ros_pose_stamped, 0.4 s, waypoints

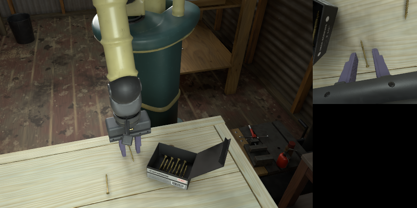R 446 274 896, -1 0 -100, 74 -67 -1, 30. Camera 873 610 1520, -66 -39 -64, -51 86 0
pose: {position: {x: 0.4458, y: 0.2735, z: 0.8961}, orientation: {x: -0.913, y: -0.408, z: 0.004, w: 0.003}}
gripper: {position: 0.0302}

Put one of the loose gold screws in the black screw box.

pose: {position: {x: 0.4447, y: 0.2748, z: 0.8971}, orientation: {x: -0.911, y: -0.412, z: 0.003, w: 0.003}}
